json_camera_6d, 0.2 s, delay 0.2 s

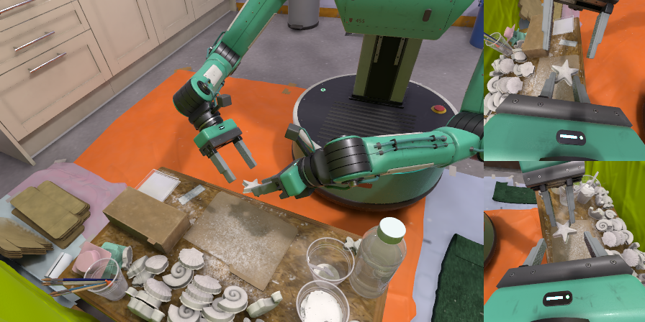R -2 21 694, 56 82 -4, -57 35 -75, 78. L 48 59 673, -69 30 66, 56 -35 75, 34. Camera 963, -11 -70 -71
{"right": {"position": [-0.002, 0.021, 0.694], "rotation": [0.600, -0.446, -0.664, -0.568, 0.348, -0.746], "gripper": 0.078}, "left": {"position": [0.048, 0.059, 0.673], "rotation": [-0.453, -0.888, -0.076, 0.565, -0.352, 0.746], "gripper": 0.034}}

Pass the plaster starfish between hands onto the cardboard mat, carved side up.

{"right": {"position": [0.016, 0.044, 0.691], "rotation": [0.600, -0.450, -0.661, -0.562, 0.351, -0.749], "gripper": 0.078}, "left": {"position": [0.048, 0.059, 0.673], "rotation": [-0.453, -0.888, -0.076, 0.565, -0.352, 0.746], "gripper": 0.000}}
